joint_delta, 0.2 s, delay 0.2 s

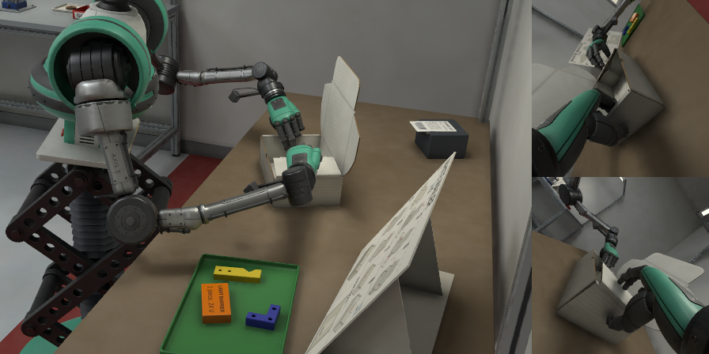R joints 16 25 -7 99 101 -72 -87, 472 -92 80, 30 64 -71, -7 76 65, 63, tips 15 9 124, 24 89 125, 6 85 126, -10 40 66, -21 39 59. L joints 15 44 -16 114 80 -60 -67, 460 142 44, 36 -19 -91, -8 97 -23, 7, tips 14 -34 124, 21 -55 122, 5 -56 122, -10 -42 63, -21 -39 60. Torso joints 240. Base. Camera 294 -1463 748, 6 90 -44, 100 -5 4

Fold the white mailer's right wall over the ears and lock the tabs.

R507527452531405525536498t500500500i500496500m500499499r500500499l499500500 L499492490481501499490493t502491498i500501500m500502499r500502503l501500499 B500500500
